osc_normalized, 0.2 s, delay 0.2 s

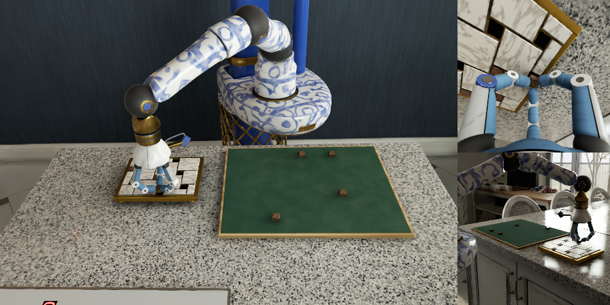R 393 -480 36, 1 0 -100, 93 -37 1, 15, tips 0 -15 132, 14 8 132, -14 7 133. Base. Camera 1227 -547 694, -79 25 -56, 33 94 -5

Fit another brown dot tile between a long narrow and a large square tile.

[0.000, 0.001, -0.019, -0.001, -0.001, -0.028, 1.00, 0.000, 0.000, 0.000, 0.000, 0.000, 0.000, 0.000, 0.000, 0.000, 0.000, 0.000, 0.000]
